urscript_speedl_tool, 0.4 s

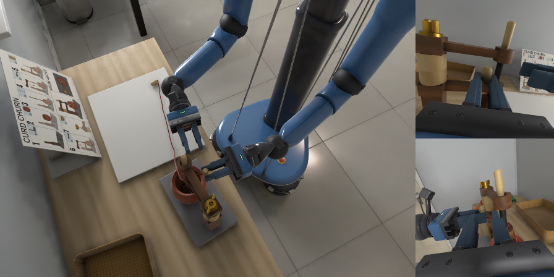R -54 798 360, 32 1 -95, -95 -1 -32, 28. L -15 828 288, -93 1 -37, -37 0 93, 17. Base. Camera 1054, -1 90 44, 100 2 0

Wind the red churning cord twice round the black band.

speedl(in_tool([0.002, -0.040, 0.086, -0.09, -0.01, 0.01]), a=5) # right
rq_move(176) # right
speedl(in_tool([-0.001, 0.065, -0.028, 0.00, 0.00, 0.00]), a=5) # left
rq_move(255) # left
set_base([0.000, 0.000, 0.000])
